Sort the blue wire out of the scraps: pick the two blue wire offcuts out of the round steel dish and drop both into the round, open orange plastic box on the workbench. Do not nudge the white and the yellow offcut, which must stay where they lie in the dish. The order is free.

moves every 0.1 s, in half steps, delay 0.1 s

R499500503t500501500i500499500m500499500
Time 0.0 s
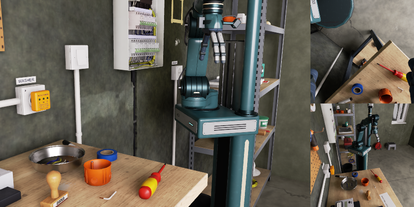C511 R540513485500600500527500404106t500437622i510562623m490562623e537487535

R492504501t500509500i500491500m500491500
R480508498498502501500t500512500i500488500m500488500
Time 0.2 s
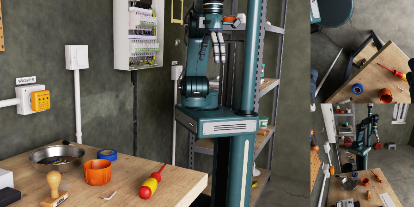C511 R539514485500600500527500404106t500439623i510560624m490560624e537487535

R460516493494506502500t500511500i500489500m500489500
R441526489493508503500t500509499i500490499m500490499
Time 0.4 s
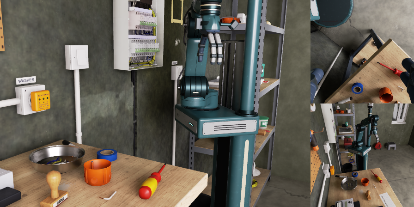C511 R536515484499600499525499403090t500447623i510551624m490551624e535487536

R426532486493510503500t500507499i500490499m500490499
R417536484492510506500t500506500i500489500m500489500
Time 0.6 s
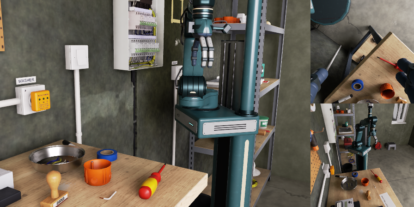C511 R528519482498600496522497403079t500452622i510546623m490546623e532487537

R411540482490512507500t500506500i500488500m500488500
R411540482490512507500t500506500i500488500m500488500
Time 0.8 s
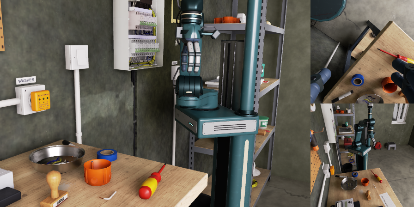C511 R518523480496600493518494402070t500455622i510540623m490540623e529487538

R414538483492510506500t500507500i500488500m500488500
R414538483492510506500t500508500i500488500m500488500
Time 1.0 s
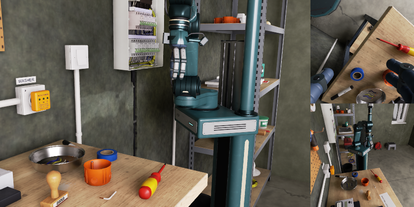C511 R509527478493599490514491401060t500459622i510533623m490533623e525488538

R413540481489512505500t500509500i500488500m500488500
R413538481489512505500t500509500i500488500m500488500
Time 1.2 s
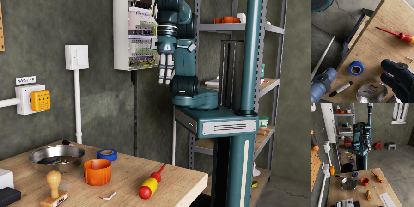C511 R499532476491599487510488401048t500463622i510526623m490526623e522488537

R413538481490512507500t500510500i500488500m500488500
R414538483490512507500t500512500i500488500m500488500
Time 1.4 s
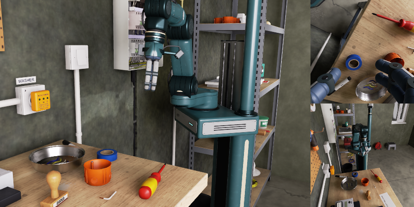C511 R490536473489598484506485401036t500469622i510519623m490519623e518489535

R416538482490510507500t500512500i500489500m500489500
R417536484490510507500t500512500i500494500m500494500
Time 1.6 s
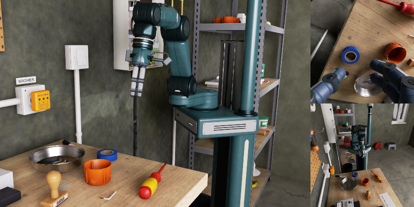C511 R481540471486597482502482402023t500476622i510513623m490513623e514491534

R421534484492510506500t500513500i500496500m500496500
R424534485492510506500t500504499i500498499m500498499
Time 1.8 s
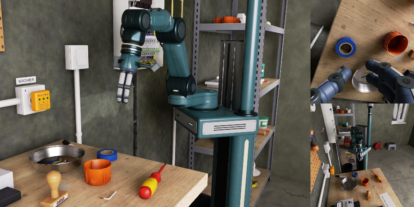C511 R472544469484597480499479402013t500483623i510510623m490510623e510493531

R430532485491510504500t500507497i500493497m500493497
R431530486491510504500t500504500i500499500m500499500
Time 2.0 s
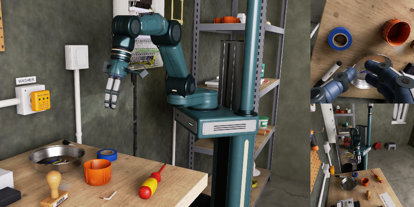C511 R464548467482596477496476403008t500486622i510508623m490508623e506496529

R435530487492508506500t500506499i500496499m500496499
R438530488493508505500t500512496i500492497m500492497
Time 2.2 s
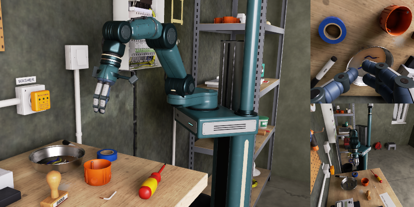C511 R456552466479595475493473404003t500489621i510507622m490507622e502499527

R442530488493508505500t500501501i500502501m500502501
R447530488493508505500
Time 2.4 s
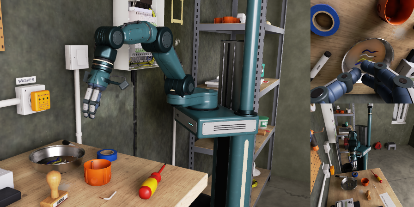C511 R450555464477594474491471405000t500494620i510503621m490503621e498502525

R450530491493508503500
R455530491493506503500
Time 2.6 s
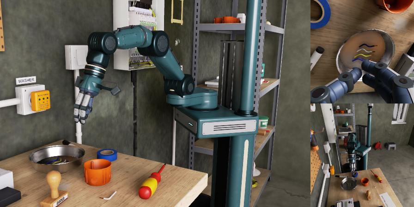C511 R444558463476593473488469406002t500491622i510508623m490508623e495505523

R458530494493506505500
R465530494495506504500
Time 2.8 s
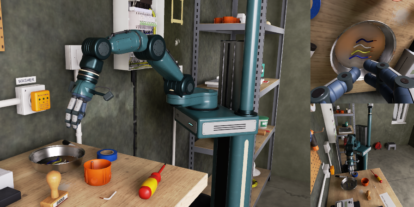C511 R440562462474592471487467407004t500490622i510508623m490508623e492508522

R469530494494506502500
R472530495494504502500
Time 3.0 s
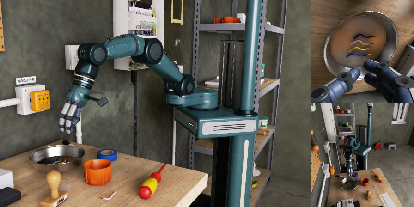C511 R436565461472591470485465407004t500490622i510509623m490509623e490512521

R475526498497504503500
R480524498497504503500
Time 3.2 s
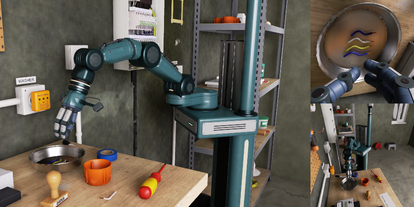C511 R433568460471591470484464408004t500490622i510509623m490509623e488514520

R483524496
R487522499
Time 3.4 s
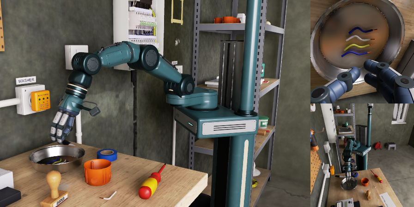C511 R431571459470590469483463408004t500490622i510509623m490509623e487517520

R489520500
R492518501
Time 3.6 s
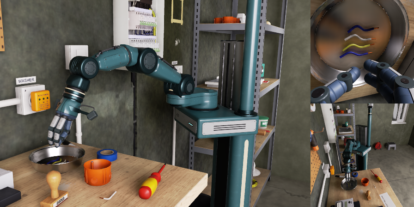C511 R429574459470590469483463408004t500490622i510509623m490509623e486519519

R494514501
R496512502
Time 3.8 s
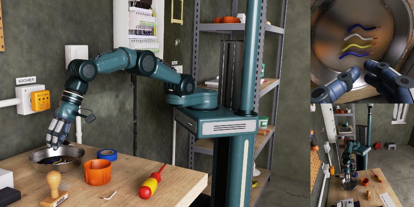C511 R428576459470590469483463408004t500490622i510509623m490509623e485521518

R499506503
hold
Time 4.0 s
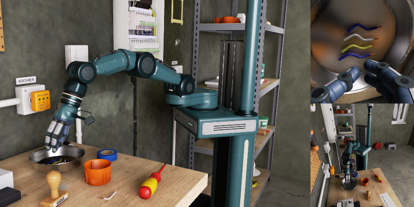C511 R428576459470590469483463408004t500490622i510509623m490509623e485521518

R502500504
hold
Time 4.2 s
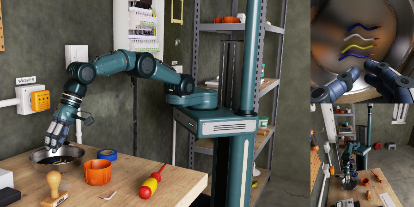C511 R428577459470590469483463409004t500490622i510509623m490509623e485522518

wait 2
R503496503
R505496507
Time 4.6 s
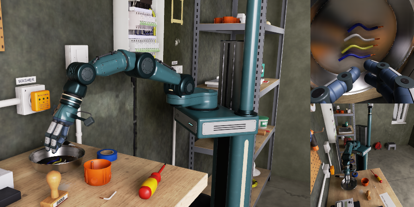C511 R428577459470590469483463409004t500490622i510509623m490509623e485522518

R505496507
hold
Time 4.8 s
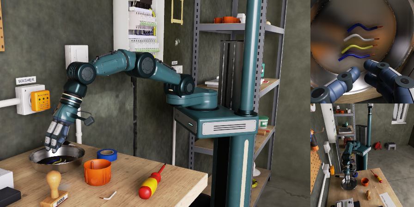C511 R428576459470590469483463409004t500490622i510509623m490509623e485521519

hold
R501508502500504500500
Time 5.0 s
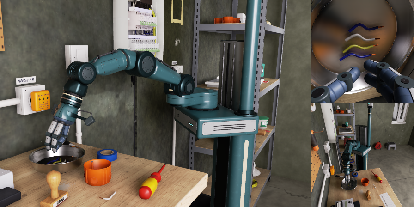C511 R428576459470590469483463409004t500490622i510509623m490509623e485521519

R498516501497506499500
R497520499
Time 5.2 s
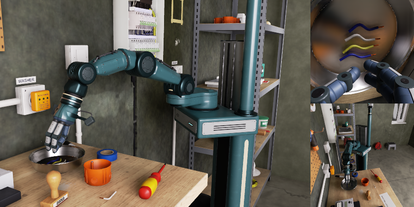C511 R428578459470590470482463409004t500490622i510509623m490509623e485522518

R498520501500504500500
R501516502
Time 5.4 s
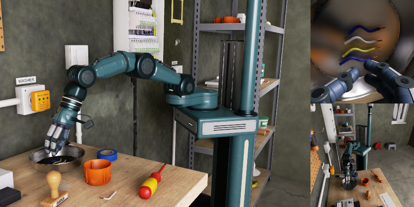C511 R427580458470590469480463409004t500490622i510509623m490509623e485523518

R502512504
R502506506
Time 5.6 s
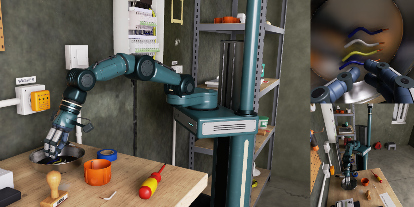C511 R427582458469590470479463409004t500490622i510509623m490509623e484524517

hold
hold
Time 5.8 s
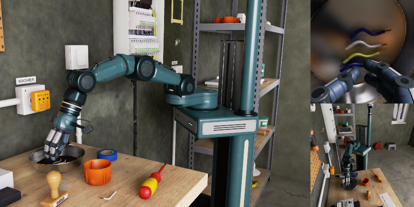C511 R427582459469590470479463409003t500491622i510509623m490509623e484524517

hold
R501502502t500504500i500495500m500495500
hold
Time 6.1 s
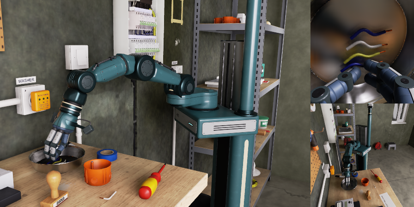C511 R427582459469590470479463409003t500491622i510509623m490509623e484524517

R503504503t500504501i500495500m500495500
Rt500505498i500495498m500495498
